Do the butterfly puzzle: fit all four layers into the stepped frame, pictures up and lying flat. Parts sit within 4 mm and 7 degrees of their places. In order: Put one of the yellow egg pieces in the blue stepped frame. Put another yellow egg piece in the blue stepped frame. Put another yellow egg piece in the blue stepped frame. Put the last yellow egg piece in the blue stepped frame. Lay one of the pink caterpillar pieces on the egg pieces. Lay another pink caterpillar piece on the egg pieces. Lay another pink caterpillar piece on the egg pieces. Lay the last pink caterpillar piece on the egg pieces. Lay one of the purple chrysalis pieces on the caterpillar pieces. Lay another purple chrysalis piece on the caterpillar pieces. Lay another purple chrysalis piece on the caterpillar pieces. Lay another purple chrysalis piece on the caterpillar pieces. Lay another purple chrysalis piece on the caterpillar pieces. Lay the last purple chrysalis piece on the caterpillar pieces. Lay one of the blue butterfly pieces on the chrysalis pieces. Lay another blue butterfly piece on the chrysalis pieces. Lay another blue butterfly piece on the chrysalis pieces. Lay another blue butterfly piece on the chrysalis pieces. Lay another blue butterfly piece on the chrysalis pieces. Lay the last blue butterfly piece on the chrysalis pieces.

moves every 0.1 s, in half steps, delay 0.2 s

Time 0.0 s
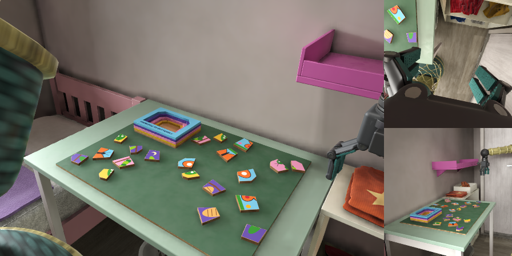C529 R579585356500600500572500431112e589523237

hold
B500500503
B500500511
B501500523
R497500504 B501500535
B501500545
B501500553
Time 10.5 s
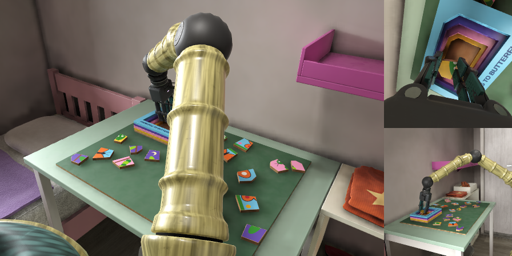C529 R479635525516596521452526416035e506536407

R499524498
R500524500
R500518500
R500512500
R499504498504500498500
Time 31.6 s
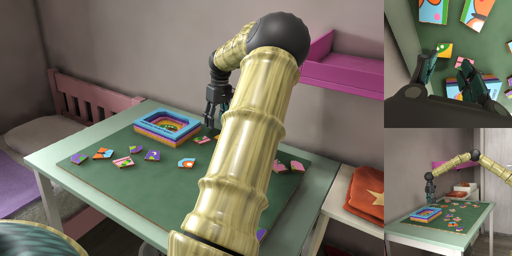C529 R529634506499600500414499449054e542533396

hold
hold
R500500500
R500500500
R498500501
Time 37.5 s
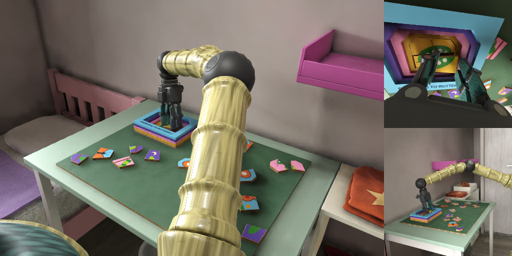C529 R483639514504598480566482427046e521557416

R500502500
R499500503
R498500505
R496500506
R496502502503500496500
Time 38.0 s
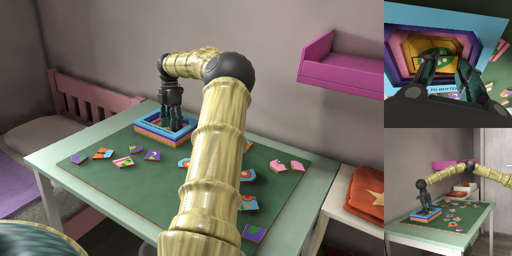C529 R484640515504598481566483427046e522557416

R497502499508498494500
R497502499510498493500
R499502498507500492500
R499502498505500493500
R500500500504500496510
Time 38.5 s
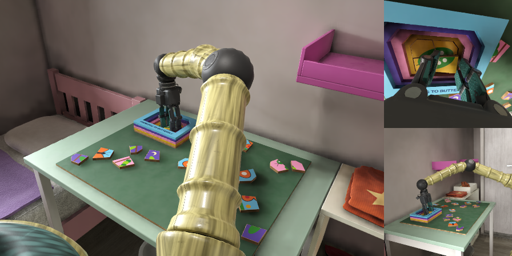C529 R483641515508599486566484427046e520555416

R500500500502500499505
R500500500500500500500
hold
hold
hold
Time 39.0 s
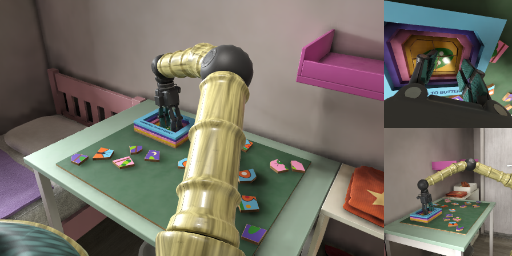C529 R483641515511599488566483427056e520553415

hold
R497498499
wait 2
R500500500
R500498500
R498490501
R496478502
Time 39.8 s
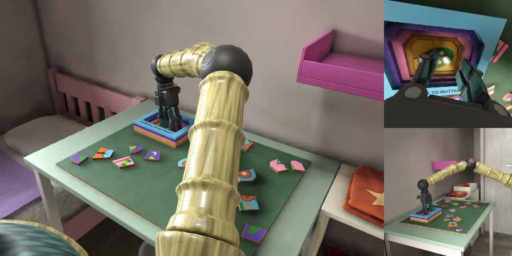C529 R483641515511599488566483427051e519553415

R496460504500498500500e498492496
R495448507500492500491e498492496
R494460510500476504500
R493480513497456508500
R495494516497430513500
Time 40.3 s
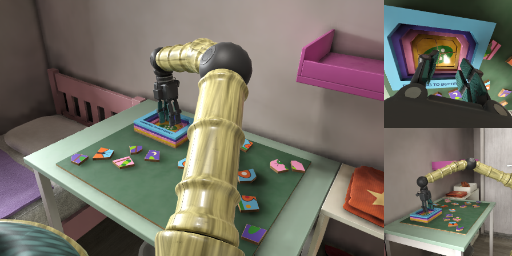C529 R482633516511599488568483428046e519551414

R494498519498410514500
R492496520498402514500e520528508
R491498522500400513500e519532511
R494500523502400513500e516528510
R493498521502400513500e513524507
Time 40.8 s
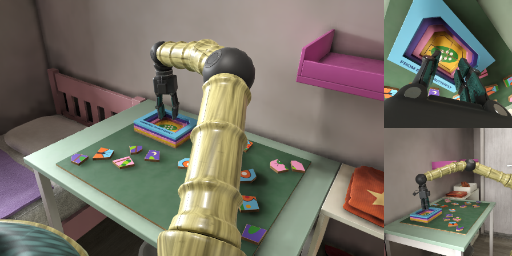C529 R480630521507599492599492487042e521556416

R490494521503400510500e511524508
R491498518505406509500e510520506
R495502516504426507500e508518503
R496506511504448503500e506516504
R497512504503472501500
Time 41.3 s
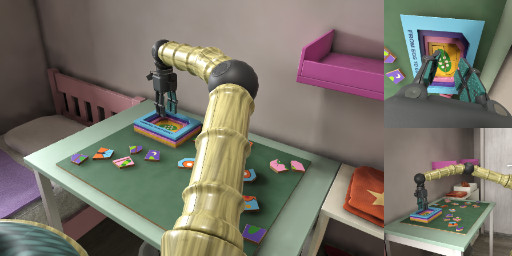C529 R478630527502600498570500571042e525563418

R498514501501490502500
R500510500
hold
hold
hold
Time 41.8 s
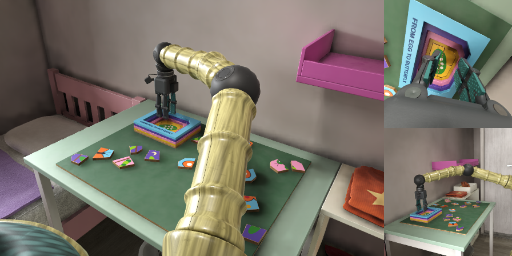C529 R478633528500600500550500587042e526566419

hold
R499494498500502500500
R495488491500508500517
R485490470500526500500
R471494447500548500500
R463496427499568498500e509426464
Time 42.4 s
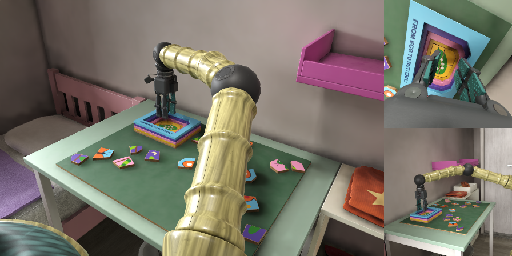C529 R477632527500600500552500585048e526565418

R460496417499580498500
R457496410500584500500
R457498410500586500500
R457498410498586501500e491430460
R453498407498588501500e484432459
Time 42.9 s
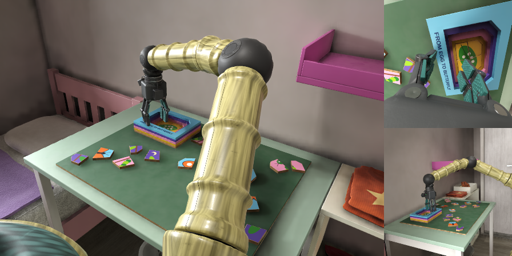C529 R467631508500600501592499538059e529546409

R452498405498590501500e473428455
R451498404497590499500e460426453
R450498402497592499500e449424447
R450502400500594500500e437422442
R459512413500584500500e437436451
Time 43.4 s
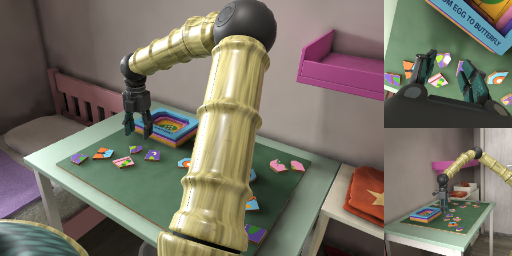C529 R454631481500600500587500450059e520522394

R468526431498566501500e444460468
R480534461498540501500e460484487
R490528485498516501500e480500501
R496516496e493504508
Re498504505
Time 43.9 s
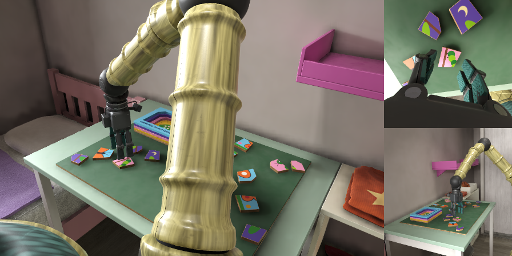C529 R445637463500600501544500410059e507512386

hold
hold
hold
hold
R500506500
R503514501500502500500
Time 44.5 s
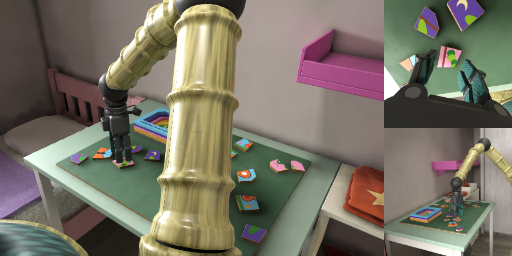C529 R445638463500600500543500410059e507512386

R503522501
R501526502
R498524501e496510513
R500520500e496508511
R500514500e498506505
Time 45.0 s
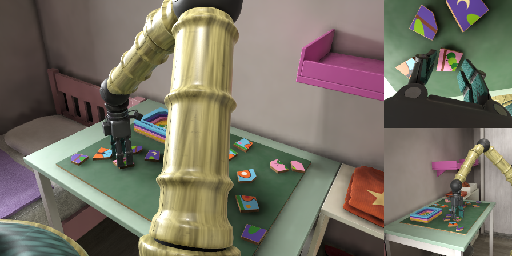C529 R445644463500600500543500410059e506514389

R499506498e499504503
Re498500501
R500500500
hold
R500500500502500499488
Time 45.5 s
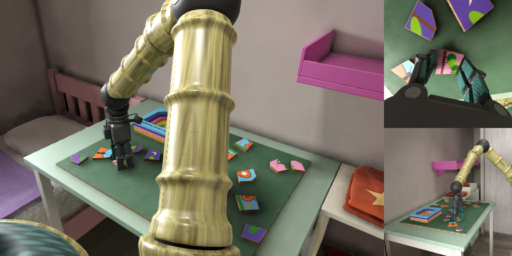C529 R445646463500600500543500410059e506515390

hold
hold
hold
hold
R500498500499500498497
